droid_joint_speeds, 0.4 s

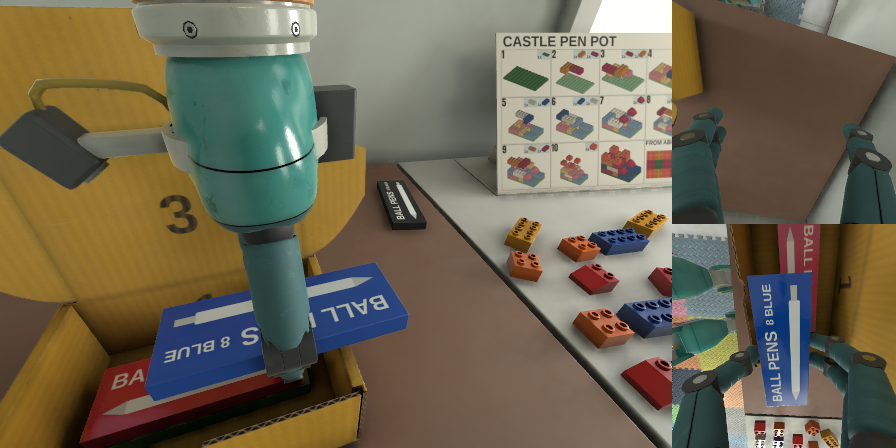R joints 86 41 -76 123 81 -87 104, 320 -45 896, 0 0 -100, 100 -7 0, 50, tips 0 -34 145, 12 33 147, -12 34 146. L joints 54 68 -36 110 81 -101 -42, 428 303 928, -1 0 -100, -1 100 0, 126, tips 0 76 145, 12 -74 147, -12 -74 147. Torso joints 476. Base. Head -22 34. Camera 191 -32 1048, 77 -30 -56, -37 -93 0

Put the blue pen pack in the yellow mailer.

[0.06, -0.47, -0.05, -0.52, -0.08, 0.01, -0.08, 0.72, 0.000, 0.000, 0.000, 0.000, 0.000, 0.000, 0.000, 0.000, 0.000, 0.01, 0.00, 0.00, 0.00, 0.00, -0.01, 0.01, 0.00, 0.000, 0.000, 0.000, 0.000, 0.000, 0.000, 0.000, 0.000, 0.000, 0.000, 0.000, 0.000, 0.000, 0.00, 0.00]
